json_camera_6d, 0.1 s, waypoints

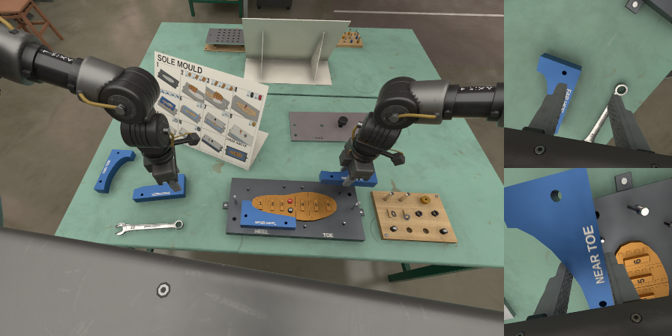R 287 25 694, 0 52 86, -7 85 -52, 38. L -217 31 646, 0 52 85, 25 83 -51, 48. Base. Head 9 59. Camera 1515, 0 -52 -85
{"right": {"position": [0.287, 0.025, 0.694], "rotation": [0.998, 0.059, -0.037, -0.069, 0.853, -0.517], "gripper": 0.038}, "left": {"position": [-0.217, 0.031, 0.646], "rotation": [0.968, -0.214, 0.128, 0.250, 0.826, -0.506], "gripper": 0.048}, "base": [0.000, 0.000, 0.000], "head": [0.155, 1.021]}

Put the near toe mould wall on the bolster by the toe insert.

{"right": {"position": [0.248, 0.057, 0.663], "rotation": [0.998, 0.047, -0.032, -0.057, 0.849, -0.525], "gripper": 0.028}, "left": {"position": [-0.217, 0.031, 0.645], "rotation": [0.968, -0.212, 0.132, 0.250, 0.829, -0.501], "gripper": 0.049}, "base": [-0.001, 0.000, 0.000], "head": [0.142, 1.021]}
